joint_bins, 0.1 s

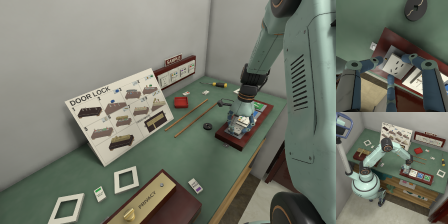R joints 51 32 108 14 42 23, 283 -350 58, -1 11 -99, 9 -99 -11, 50, tips 0 -31 145, 31 15 146, -31 14 146. Torso joints 288. Base. Camera 65 182 547, 65 -48 -60, -63 -77 -6

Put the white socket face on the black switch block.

128 128 128 128 128 128 111 128 126 128 130 129 128 126 129 128 128 128 128 128
